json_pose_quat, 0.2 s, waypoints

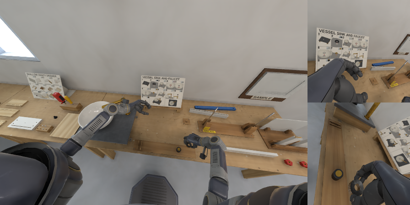R 410 -224 871, 0 0 -100, 57 82 0, 33, tips 15 22 124, 25 70 125, 6 70 125, -9 41 58, -21 40 53. L 515 103 1117, -5 -81 -58, -100 7 0, 38, tips 15 -21 125, 23 -73 126, 6 -73 126, -10 -40 66, -21 -39 59. Base. Camera 110 10 1679, 65 8 -76, 13 -99 0
{"right": {"position": [0.410, -0.224, 0.871], "rotation": [0.002, 0.298, 0.955, 0.000], "gripper": 0.033, "thumb": [0.015, 0.022, 0.124], "index": [0.025, 0.070, 0.125], "middle": [0.006, 0.070, 0.125], "ring": [-0.009, 0.041, 0.058], "little": [-0.021, 0.040, 0.053]}, "left": {"position": [0.515, 0.103, 1.117], "rotation": [0.335, 0.607, -0.649, 0.314], "gripper": 0.038, "thumb": [0.015, -0.021, 0.125], "index": [0.023, -0.073, 0.126], "middle": [0.006, -0.073, 0.126], "ring": [-0.010, -0.040, 0.066], "little": [-0.021, -0.039, 0.059]}, "base": [0.000, 0.000, 0.000]}

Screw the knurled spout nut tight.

{"right": {"position": [0.425, -0.206, 0.915], "rotation": [-0.001, 0.251, 0.968, 0.003], "gripper": 0.018, "thumb": [0.018, 0.048, 0.116], "index": [0.023, 0.056, 0.121], "middle": [0.005, 0.057, 0.120], "ring": [-0.010, 0.042, 0.057], "little": [-0.021, 0.041, 0.052]}, "left": {"rotation": [0.335, 0.607, -0.649, 0.313], "index": [0.023, -0.074, 0.126], "ring": [-0.009, -0.040, 0.065]}}
